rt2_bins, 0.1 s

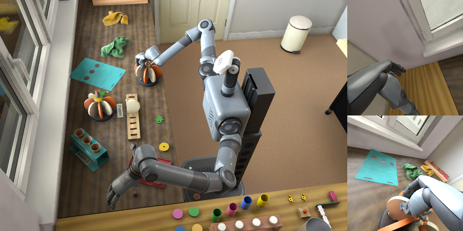R 454 -556 149, 8 -1 -100, 48 -88 4, 4, tips 17 37 123, 25 58 124, 6 56 124, -14 42 57. L 603 452 425, 0 0 -100, -91 -42 0, 96, tips 17 13 122, 29 -106 123, 6 -107 125, -18 -107 121. Base. Camera 519 968 1541, -12 -61 -78, -99 16 3

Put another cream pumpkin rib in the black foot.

0 128 128 127 128 128 128 255 128 128 128 128 128 128 128 128 128 128 128 128 128 128 128 128 128 128 0 128 128 128 128 128 128 128 128 128 128 128 128 128 128 128
